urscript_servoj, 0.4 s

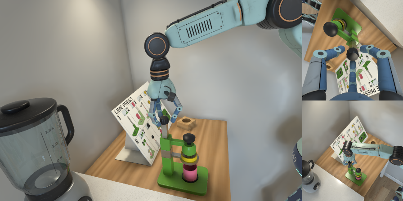R joints -18 35 66 -2 74 12, 572 180 1106, 0 -1 -100, 99 11 0, 44, tips 0 -31 147, 26 14 146, -26 15 146. Torso joints 305. Base. Camera 400 694 1402, 35 -86 -38, -94 -34 -11
servoj([-0.3124, 0.6085, 1.1442, -0.0387, 1.2974, 0.2122])
rq_move(175)
set_thumb([0.000, -0.031, 0.147])
set_index([0.026, 0.014, 0.146])
set_middle([-0.026, 0.015, 0.146])
set_torso([0.305])
set_base([0.000, 0.000, 0.0000])

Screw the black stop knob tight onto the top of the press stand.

servoj([-0.3121, 0.5908, 1.1374, -0.0386, 1.3216, 0.2104])
rq_move(154)
set_thumb([0.000, -0.040, 0.146])
set_index([0.034, 0.020, 0.146])
set_middle([-0.034, 0.019, 0.146])
set_base([0.000, 0.000, -0.0001])
